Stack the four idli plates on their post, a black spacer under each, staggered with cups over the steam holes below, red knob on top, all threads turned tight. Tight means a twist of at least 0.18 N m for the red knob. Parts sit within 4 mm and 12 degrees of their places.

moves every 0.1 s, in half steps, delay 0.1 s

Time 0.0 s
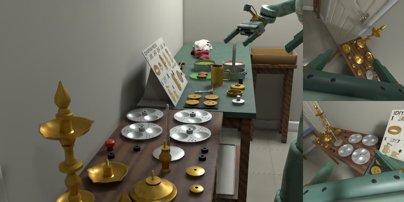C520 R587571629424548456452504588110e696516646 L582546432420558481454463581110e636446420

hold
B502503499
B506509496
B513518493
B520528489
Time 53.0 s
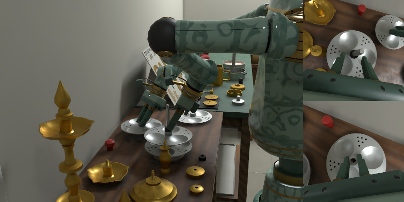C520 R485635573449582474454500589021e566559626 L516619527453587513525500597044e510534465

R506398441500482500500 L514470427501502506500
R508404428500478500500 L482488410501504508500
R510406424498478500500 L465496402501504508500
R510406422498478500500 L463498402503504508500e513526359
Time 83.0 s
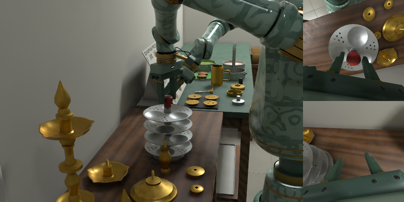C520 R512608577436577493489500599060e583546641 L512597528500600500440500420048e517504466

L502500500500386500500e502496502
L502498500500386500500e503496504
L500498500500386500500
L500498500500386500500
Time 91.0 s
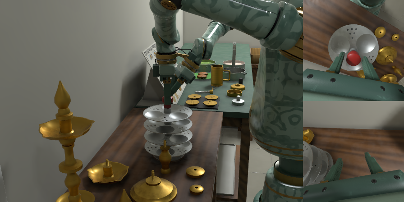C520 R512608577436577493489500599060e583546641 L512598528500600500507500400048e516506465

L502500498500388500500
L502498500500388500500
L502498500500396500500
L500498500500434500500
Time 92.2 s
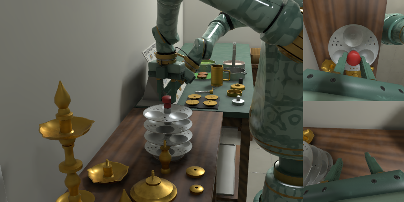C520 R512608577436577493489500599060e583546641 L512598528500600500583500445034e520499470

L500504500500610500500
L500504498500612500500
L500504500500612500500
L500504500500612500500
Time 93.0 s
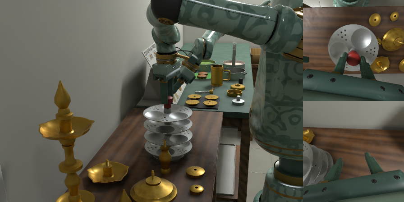C520 R512608577436577493489500599060e583546641 L512598528500600500445500417034e512515460

L500504500500612500500
L500504500500612500500
L500504500500612500500
L500504500500612500500
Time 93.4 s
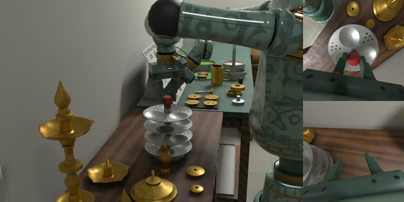C520 R512608577436577493489500599060e583546641 L512598528500600500402500481034e510523458

L500504500500612500500
L500504500500610500500
L500504500500612500500
L500504500498612500500
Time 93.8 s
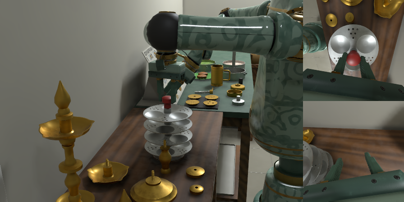C520 R512608577436577493489500599060e583546641 L512598528500600500418500557034e509531456

L500504500498612500500
L500504500500612500500
L500504500500612500500
L500504500498612500500
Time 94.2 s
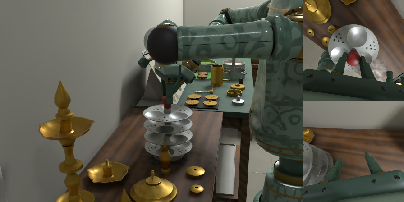C520 R512608577436577493489500599060e583546641 L512598528500600500483500599034e509538455

L500504500498612500500
L500504500498612500500
L500504498498612500500
L500504498498612500500
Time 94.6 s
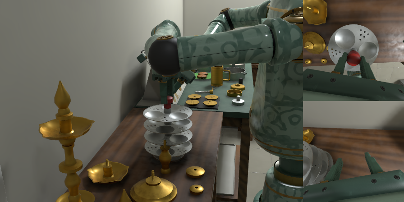C520 R512608577436577493489500599060e583546641 L512598528500600500559500581034e510544455

L500504500498610500500
L500504500498610500500
L500504500500612500500
L500504500500614500500
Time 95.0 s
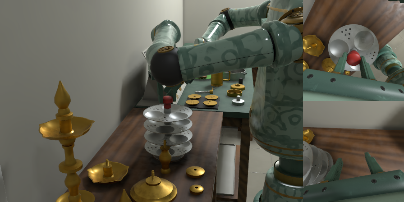C520 R512608577436577493489500599060e583546641 L512598528500600500599500515034e511551456

L500504498500604500500
L500504498500566502500
L500504500500528502500
hold
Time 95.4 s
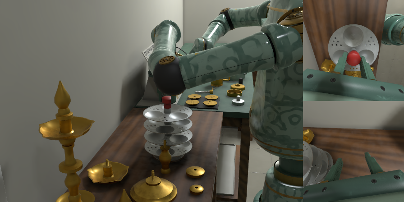C520 R512608577436577493489500599060e583546641 L512598528500600500586500449034e512556456

hold
L500502500500492500514
L500500498500478500500e500500500
L500500500500444502500
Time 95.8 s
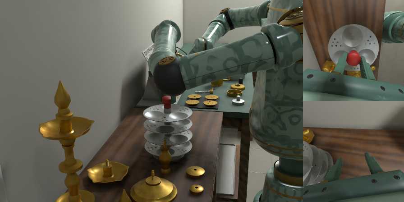C520 R512608577436577493489500599060e583546641 L512598528500600500586500449043e512556456

L502498500500410502500
L502498500500392502500
L502498500500388500500
L500500500500388500500
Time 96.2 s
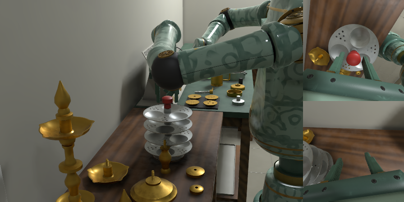C520 R512608577436577493489500599060e583546641 L512598528500600500600500502048e511552456

L500498498500388500500
L500498498502388500500e495472497
L502498500502388500500
L502500500500390500500
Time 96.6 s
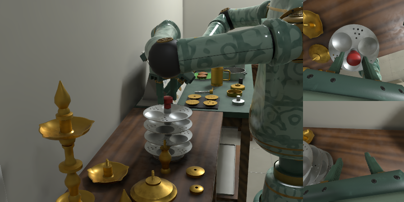C520 R512608577436577493489500599060e583546641 L512598528500600500568500574048e510544455

L500498500500390500500
L500498500500388500500
L500498500500388500500
L502500500500388500500
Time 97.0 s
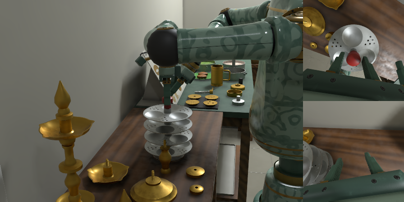C520 R512608577436577493489500599060e583546641 L512598528500600500494500600048e509538455

L502500500500388500500
L502498500500388500500
L500498500500390500500
L500498500500388500500
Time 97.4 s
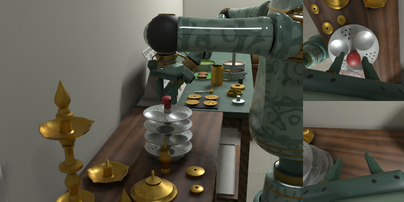C520 R512608577436577493489500599060e583546641 L512598528500600500424500565048e509530456

L500500498500388500500
L502498498500388500500
L502498500500390500500
L502498500500388500500
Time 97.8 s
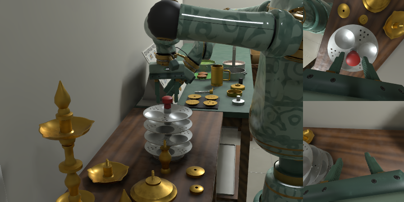C520 R512608577436577493489500599060e583546641 L512598528500600500401500490048e510523458

L500500500500390500500
L502500500500390500500
L500498500500388500500
L502498500502388500500
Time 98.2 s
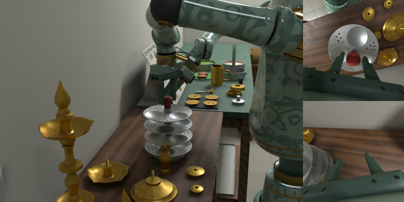C520 R512608577436577493489500599060e583546641 L512598528500600500438500421048e512515461

L502498500502390500500
L502500498500390500500
L500498500500388500500
L500498500500388500500
